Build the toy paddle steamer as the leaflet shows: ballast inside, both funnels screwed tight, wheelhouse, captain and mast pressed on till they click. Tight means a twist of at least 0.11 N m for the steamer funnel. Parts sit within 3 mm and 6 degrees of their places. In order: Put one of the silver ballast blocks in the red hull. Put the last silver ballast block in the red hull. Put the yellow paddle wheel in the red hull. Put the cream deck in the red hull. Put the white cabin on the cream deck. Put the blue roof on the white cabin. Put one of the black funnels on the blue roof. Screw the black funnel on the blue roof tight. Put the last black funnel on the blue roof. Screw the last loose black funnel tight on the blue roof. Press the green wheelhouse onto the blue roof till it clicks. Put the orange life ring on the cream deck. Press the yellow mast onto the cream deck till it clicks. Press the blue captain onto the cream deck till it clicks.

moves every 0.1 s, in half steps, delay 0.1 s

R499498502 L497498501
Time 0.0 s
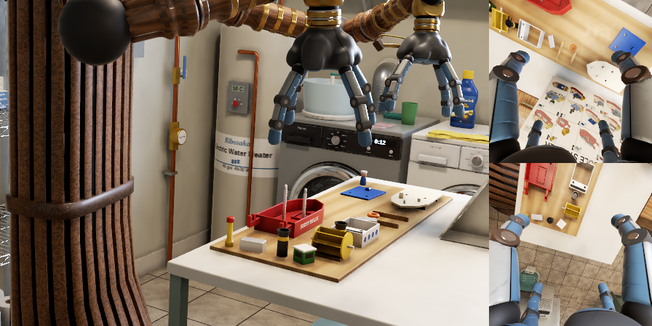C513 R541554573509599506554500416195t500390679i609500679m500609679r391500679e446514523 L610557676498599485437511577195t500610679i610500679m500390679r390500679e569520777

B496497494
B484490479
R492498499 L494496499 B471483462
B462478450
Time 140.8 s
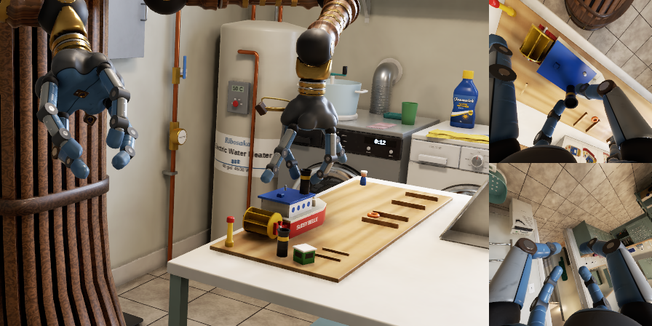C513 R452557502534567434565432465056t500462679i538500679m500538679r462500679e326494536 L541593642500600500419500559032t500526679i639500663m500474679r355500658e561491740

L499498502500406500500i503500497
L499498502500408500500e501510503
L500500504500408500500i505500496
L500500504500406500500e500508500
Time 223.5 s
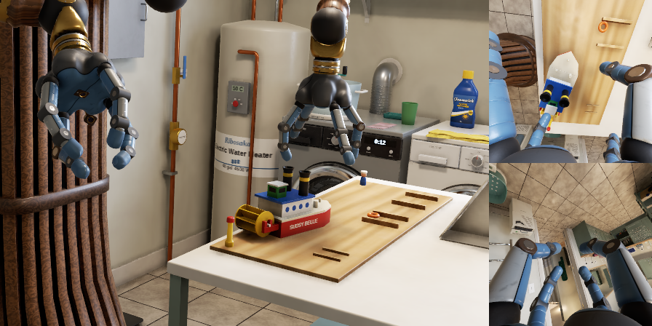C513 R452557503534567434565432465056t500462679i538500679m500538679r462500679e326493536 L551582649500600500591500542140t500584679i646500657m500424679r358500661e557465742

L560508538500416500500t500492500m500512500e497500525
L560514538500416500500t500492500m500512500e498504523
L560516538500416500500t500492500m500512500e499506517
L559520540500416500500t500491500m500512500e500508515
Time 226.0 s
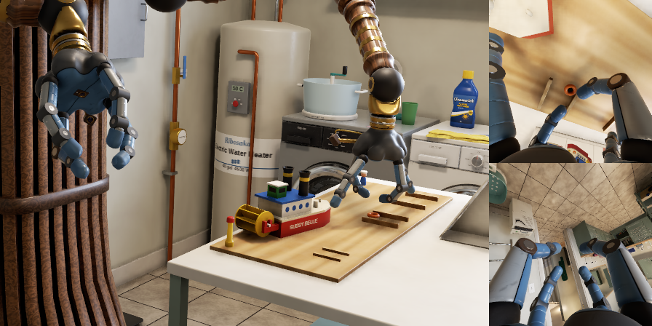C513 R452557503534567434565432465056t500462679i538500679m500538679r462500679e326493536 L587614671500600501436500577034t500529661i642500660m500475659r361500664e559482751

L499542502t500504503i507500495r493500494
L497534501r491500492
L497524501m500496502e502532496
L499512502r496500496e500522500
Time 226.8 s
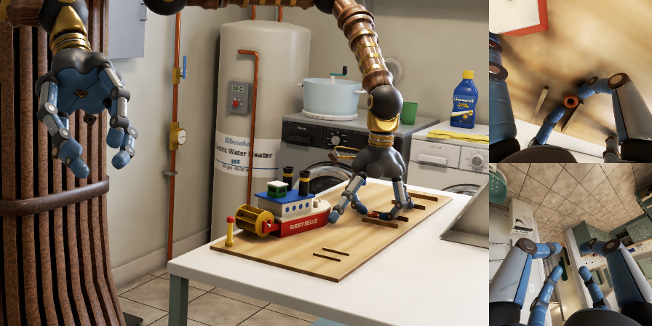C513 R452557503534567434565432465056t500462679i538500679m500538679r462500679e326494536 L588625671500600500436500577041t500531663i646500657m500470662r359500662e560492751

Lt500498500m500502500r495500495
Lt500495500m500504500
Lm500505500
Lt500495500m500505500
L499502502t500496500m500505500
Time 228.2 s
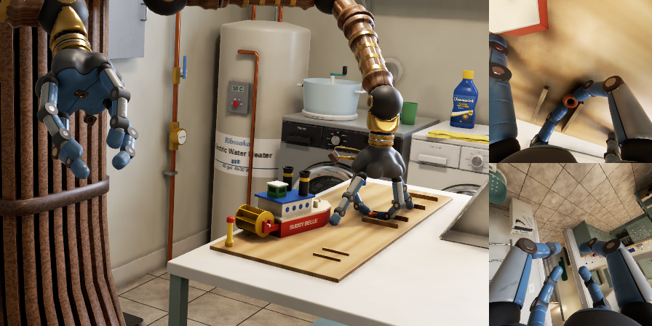C513 R452557503534567434565432465056t500462679i538500679m500538679r462500679e326494536 L588625671500600500436500577024t500522662i639500663m500478662r360500663e560492751

hold
Li492500506
L497504503
hold
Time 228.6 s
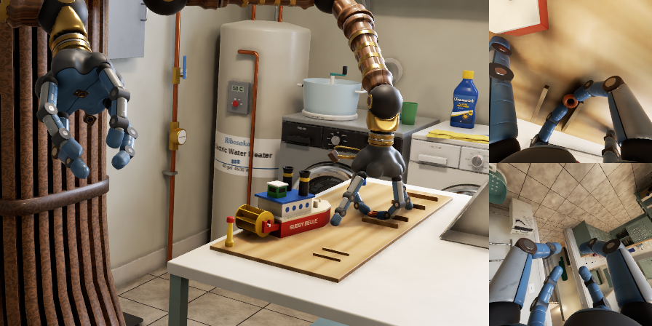C513 R452557503534567434565432465056t500462679i538500679m500538679r462500679e326494536 L588624671500600500436500577024t500522662i637500665m500478662r364500666e560491750

Li494500504
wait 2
L499498502i493500505
L499496502
L498494504
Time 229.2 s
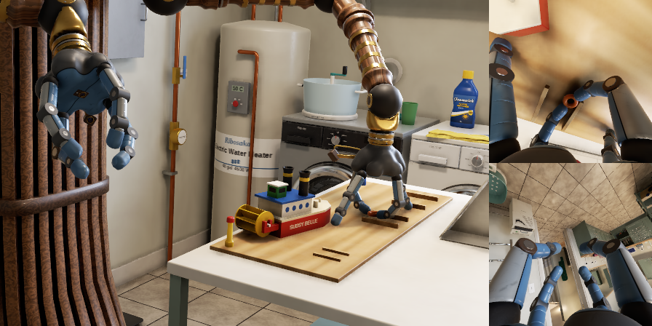C513 R452557502534567434565432465056t500462679i538500679m500538679r462500679e326494536 L588624671500600500436500577024t500522662i634500668m500478662r367500668e560491751

L498488504
L498482504
L498478504
L499468502
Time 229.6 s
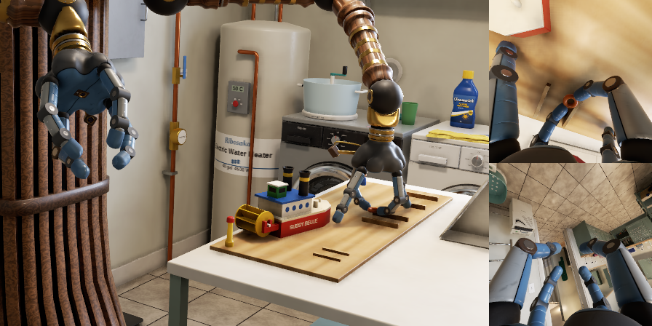C513 R452557502534567434565432465056t500462679i538500679m500538679r462500679e326494536 L587621671500600500436500577024t500522662i629500671m500478662r371500671e560490752

L499458502e497472501
L496442500e496458500
L491426496500498500500
L470416484497492503500
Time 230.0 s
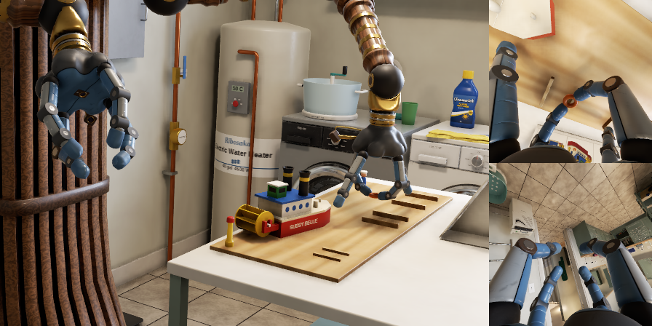C513 R452557503534567434565432465056t500462679i538500679m500538679r462500679e326494536 L587610671500600499436501577024t500522662i629500671m500478662r371500671e559483753

L446416474496484505500e490452508
L429426463493480506500e490450498
L417436456492478507500e492456490
L412448452491476509500e494470489
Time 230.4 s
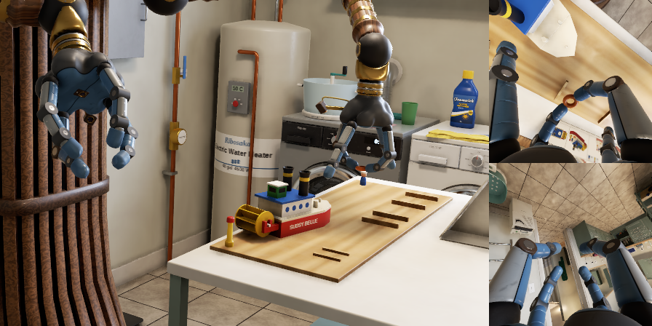C513 R452557503534567434565432465056t500462679i538500679m500538679r462500679e326494536 L574593664498600495427502568024t500522662i629500671m500478662r371500671e556470755

L408462450491476509500e497478483
L406486451491476509500e503492475
L411512453491478509500e509510467
L445550471495486506500e515532467
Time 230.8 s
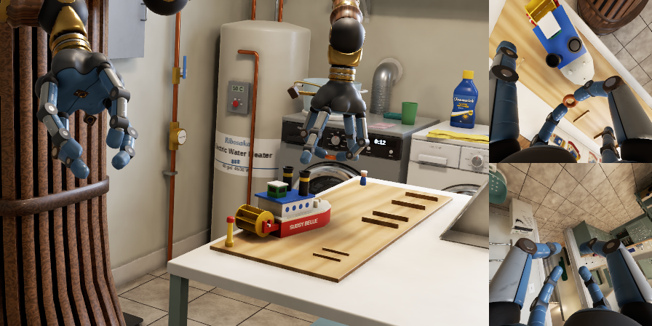C513 R452557502534567434565432465056t500462679i538500679m500538679r462500679e326494536 L557587654494599489416501555024t500522662i629500671m500478662r371500671e555464751

L478578490497494503500e518554475
L496578500e516558483
L499566506e512550488
L499550506e509536491
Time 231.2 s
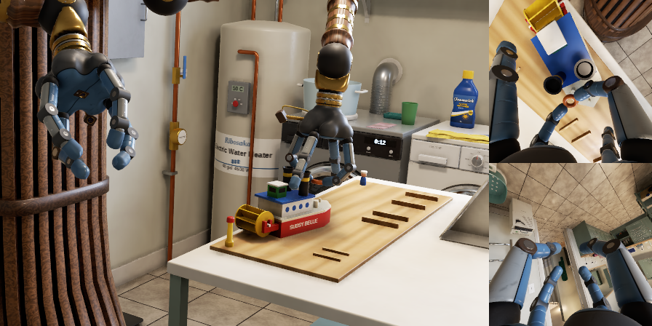C513 R452557502534567434565432465056t500462679i538500679m500538679r462500679e326494536 L549601649492599486413500549024t500522662i629500671m500478662r371500671e558472745

L498534504
L499516502500500500500
hold
hold
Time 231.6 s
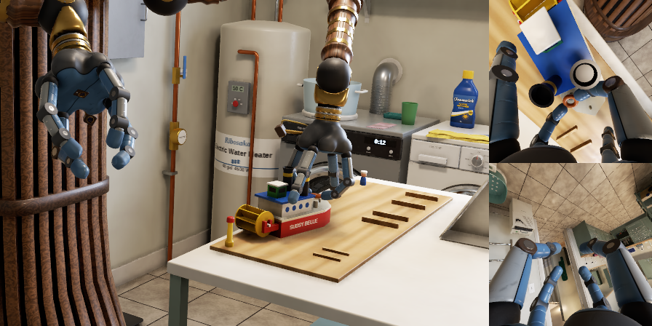C513 R452557502534567434565432465056t500462679i538500679m500538679r462500679e326494536 L549609649492599486413500549024t500522662i629500671m500478662r371500671e559478744

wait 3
L498500504
L498504504
L499506502
L499508502
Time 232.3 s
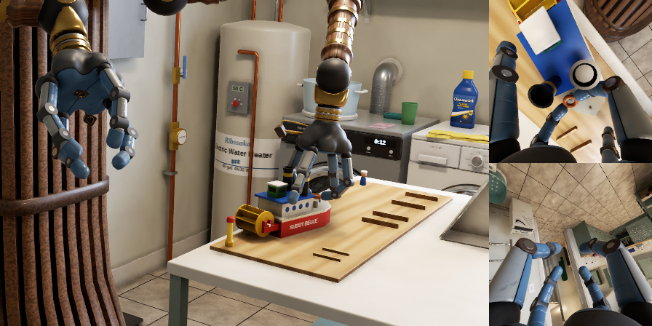C513 R452557502534567434565432465056t500462679i538500679m500538679r462500679e326494536 L549609649492599486413500549024t500522662i629500671m500478662r371500671e559479744

L499508502
L498508504t500497498m500503499
L500510504
L501510503
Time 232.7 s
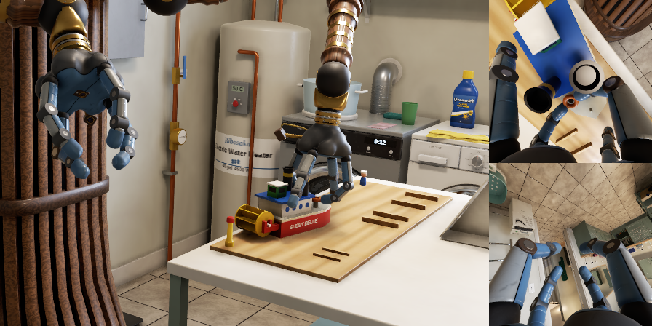C513 R452557502534567434565432465056t500462679i538500679m500538679r462500679e326494536 L549611649492599486413500549024t500522662i629500671m500478662r371500671e560480743

L499508502
L499506502
hold
hold
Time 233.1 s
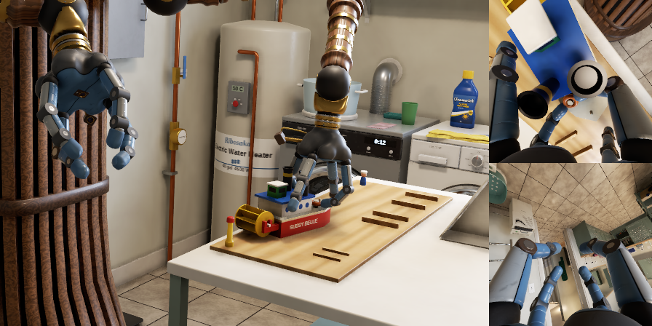C513 R452557502534567434565432465056t500462679i538500679m500538679r462500679e326494536 L549613649492599486413500549024t500522662i629500671m500478663r371500671e560482743

Lt500498499
Li502500498r495500496
Lt500499500i501500499m500502499r497500498
Lt500500499i500500501m500501500r499500500
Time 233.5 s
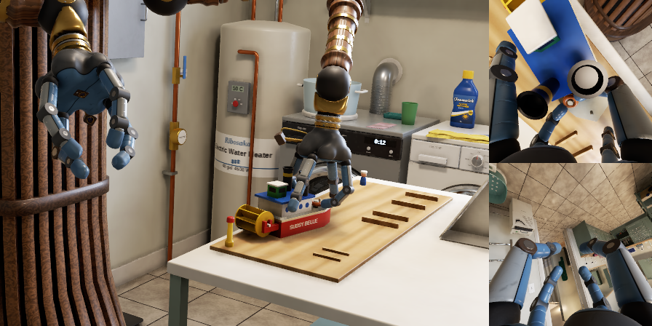C513 R452557502534567434565432465056t500462679i538500679m500538679r462500679e326494536 L549613649492599486413500549024t500522662i630500670m500478663r372500671e560482743

Lt500501500m500499500
Lt500502500m500498500
L498498504t500502500i500500499m500497500r501500501
Lt500503500i502500499m500497500r502500502
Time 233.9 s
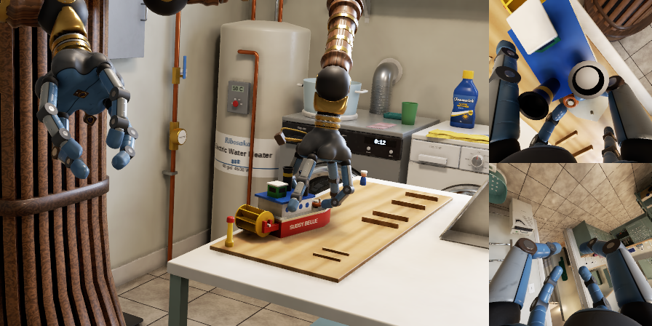C513 R452557502534567434565432465056t500462679i538500679m500538679r462500679e326494536 L549613649492599486413500549027t500523662i630500670m500476663r371500671e560482743

Lt500504500i501500499m500497500
Li503500498r499500500
Lt500503500i501500499r498500499
Li504500497
